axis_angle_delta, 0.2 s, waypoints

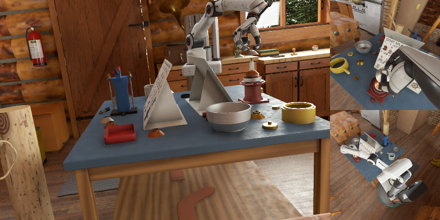R 826 331 995, 37 19 -91, 47 -88 1, 11, tips 24 43 155, 25 88 157, 9 63 94, -14 59 83, -30 58 75. Base. Camera 2378 155 1097, -95 -19 -23, -16 98 -11

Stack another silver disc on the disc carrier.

position: 0.0 0.0 -1.5; rotation: -0.42 -0.64 -0.65 1.2; gripper: 0.0; thumb: 0.1 0.4 -0.1; index: 0.0 -0.4 -0.2; middle: 0.0 0.0 -0.1; ring: 0.0 0.0 -0.1; little: 0.1 0.1 0.0
